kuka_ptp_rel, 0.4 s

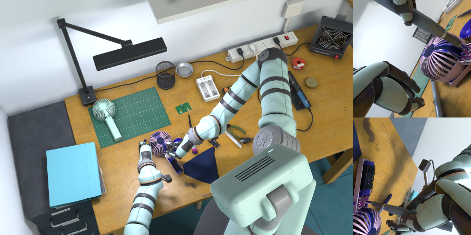R joints 47 85 -91 128 -29 -22 42, 379 -248 119, 75 -6 -66, 0 100 -9, 1, tips 12 30 104, 13 49 106, 5 38 53. L joints 62 -2 -86 56 -3 -29 75, 478 -217 54, 42 -23 -88, -43 81 -41, 9, tips 12 -29 104, 17 -50 105, 4 -50 105. Torso joints 299. Camera 103 288 1460, 20 -43 -88, -91 -42 0

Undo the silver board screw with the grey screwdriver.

R: PTP_REL {A1 -6.49, A2 0.87, A3 12.33, A4 -6.82, A5 -15.81, A6 27.47, A7 -5.67}
R: GRIP(0.0)
L: GRIP(8.4)
